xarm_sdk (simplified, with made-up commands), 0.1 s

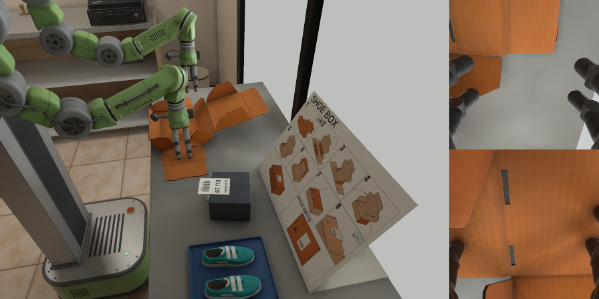R 464 -90 15, 1 0 -100, -2 100 0, 126, tips 18 -73 146, 18 73 146, -18 72 147, -18 -72 147. L 526 220 95, -3 -2 -100, -3 100 -2, 94, tips 18 55 146, 18 -55 147, -18 -55 146, -18 55 146. Base. Camera 483 -938 658, 12 77 -63, 98 -18 -2
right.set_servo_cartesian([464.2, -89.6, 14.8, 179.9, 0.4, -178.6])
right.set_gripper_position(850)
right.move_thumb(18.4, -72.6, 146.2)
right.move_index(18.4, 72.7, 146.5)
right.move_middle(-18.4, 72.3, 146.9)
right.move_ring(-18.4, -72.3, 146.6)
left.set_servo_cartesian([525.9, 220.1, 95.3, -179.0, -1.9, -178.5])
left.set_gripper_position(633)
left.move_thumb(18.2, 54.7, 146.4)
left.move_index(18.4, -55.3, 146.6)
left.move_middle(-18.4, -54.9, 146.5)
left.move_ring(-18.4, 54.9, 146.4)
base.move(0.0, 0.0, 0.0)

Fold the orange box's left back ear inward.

right.set_servo_cartesian([462.5, -90.3, -1.2, 180.0, 0.0, -178.6])
right.set_gripper_position(771)
right.move_thumb(17.4, -62.6, 149.3)
right.move_index(18.4, 66.8, 148.5)
right.move_middle(-18.4, 69.3, 148.4)
right.move_ring(-18.4, -68.4, 148.1)
left.set_servo_cartesian([584.1, 224.5, 91.1, -181.7, -4.1, -178.3])
left.set_gripper_position(632)
left.move_thumb(18.2, 54.4, 146.4)
left.move_index(18.4, -54.9, 146.6)
left.move_middle(-18.4, -55.2, 146.5)
left.move_ring(-18.4, 55.1, 146.4)
base.move(0.0, 0.1, 0.0)
